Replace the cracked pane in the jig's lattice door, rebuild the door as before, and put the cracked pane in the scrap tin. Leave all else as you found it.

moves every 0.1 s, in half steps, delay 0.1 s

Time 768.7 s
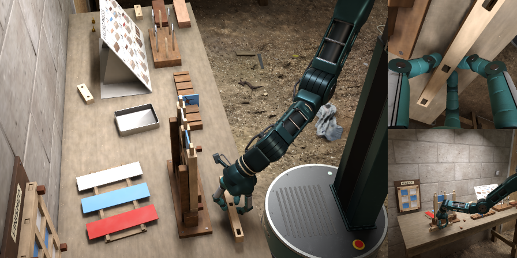C544 R529771449493600499598507516022t500474652i513508651m486508651e588712506

R481392515500500502500i497494498m503494498
R476390520i498493498m502494498
R476390524502500502500i498493498m502494498
R475390526502500502500i498493498m502494498
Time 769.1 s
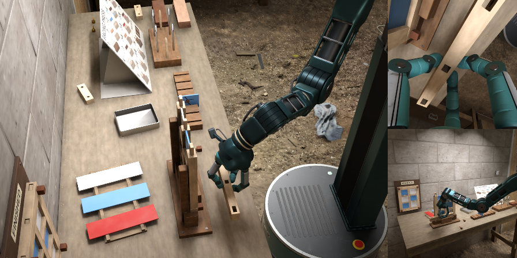C544 R524749453492600498598508516022t500474652i513508651m486508651e586711507

R475390526502500502500i498493498m502494498
R473392528502500502500t500511496i499493498m502494498
R473390528502500502500i499493498m501494498
R471392528502500502500i499493498m501493498
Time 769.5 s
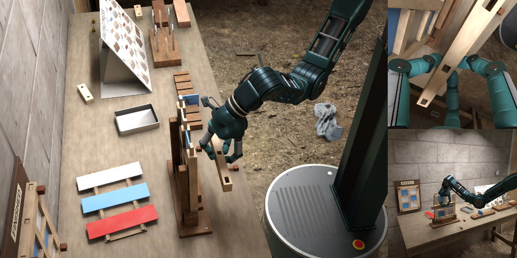C544 R519726458490599499598510516022t500474652i513508651m486508651e580706505

R469394527500500502500i499493498m501493498
R461398528500500502500i498493498m501493498
R453406527i498493498m501493498
R439434524500500498500i499493498m501493498
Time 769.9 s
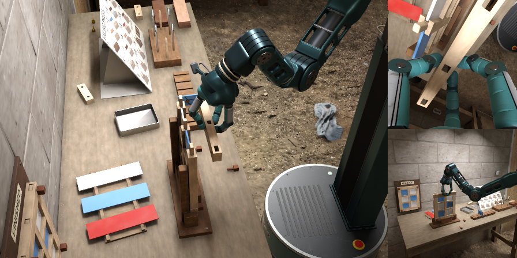C544 R510702465488599499598512516022t500474652i514508651m486508651e569692502

R434466517501500496500i499493498m501493498
R443490513501500496500i499493498m501493498
R461504506499500496500i499493498m501493498
R481506503i499493498m501493498
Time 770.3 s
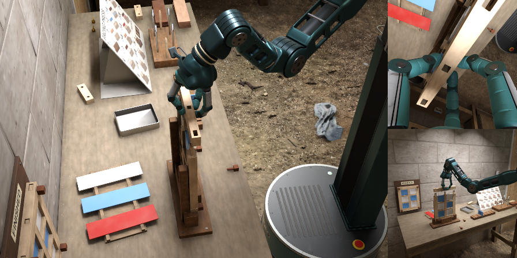C544 R499698468492600499598508516022t500474652i514508651m486508651e561683504

Ri499493498m501493498
Ri499493498m501493498
Ri499493498m501493498
Ri499493498m501493498
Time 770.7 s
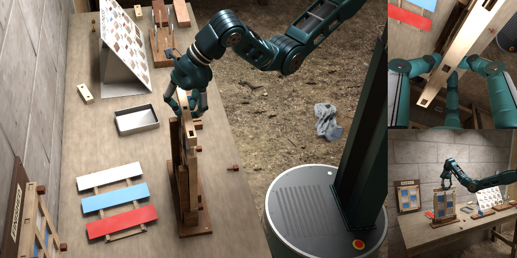C544 R498698468492600499598508516022t500474652i514508651m486508651e561683504

Ri499493498m501493498
R500504500i499493498m501493498
R498512498i499493498m501493498
R498516498i499493498m501493498
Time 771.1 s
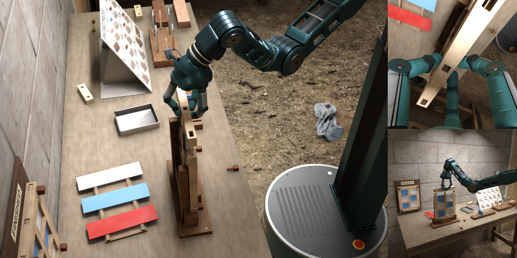C544 R498699468492600499598508516022t500474652i514508651m486508651e561684504

R498514500i499493498m501493498
R500514500i499493498m501493498
R502516500i499493498m501493498
R502520500i499493498m501493498
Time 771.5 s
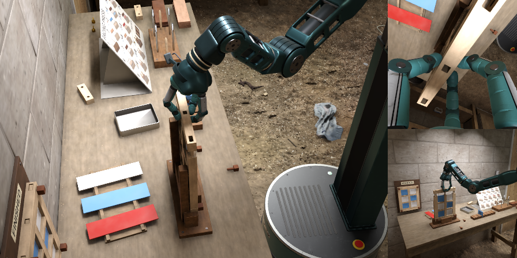C544 R498703467492600499598508516022t500474652i514508651m486508651e562685505

R500522500t500509496i493496496m507496496
R500522500
R500522500
R500516500
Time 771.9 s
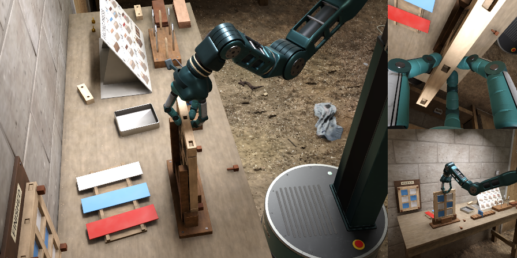C544 R498707467492600499598508516021t500473652i513507650m487507650e563688505

hold
hold
R500502500
Rt500509497i495497498m504498498
Rt500504499i503502501m497502501
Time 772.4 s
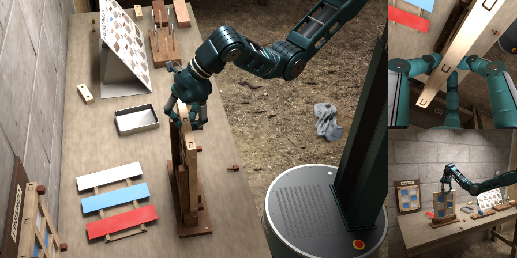C544 R498708467492600499598508516021t500473652i513507650m487507650e563689506

Rt500498500i511507502m489507502
Rt500496500i514508502m486508502
Rt500495500i513508502m487508502
Rt500497500i507504501m494504501
